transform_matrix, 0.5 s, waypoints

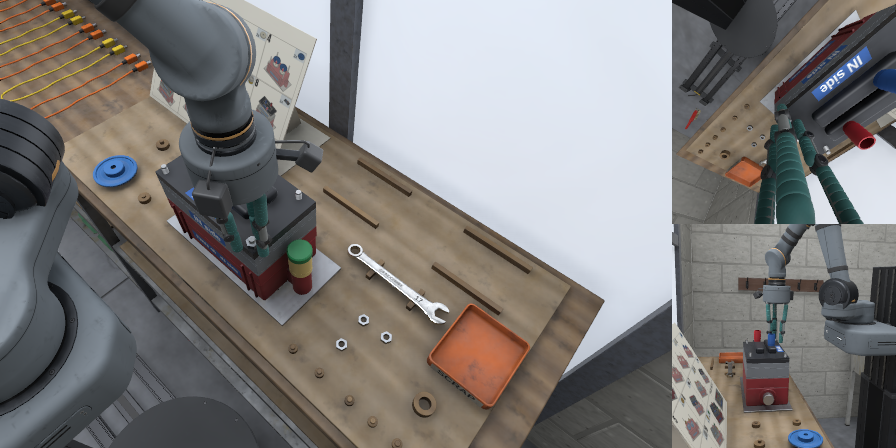R 350 -56 1039, 0 0 -100, 2 100 0, 29. Base. Camera 155 -365 1560, 46 37 -81, 65 -76 2
matrix: -1.000 0.016 0.004 0.350 0.016 1.000 -0.003 -0.056 -0.004 -0.003 -1.000 1.039; gripper: 0.029
base: 0.000 0.000 0.000

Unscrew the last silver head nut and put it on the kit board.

matrix: -1.000 0.026 0.006 0.350 0.026 1.000 -0.006 -0.056 -0.006 -0.006 -1.000 1.039; gripper: 0.000
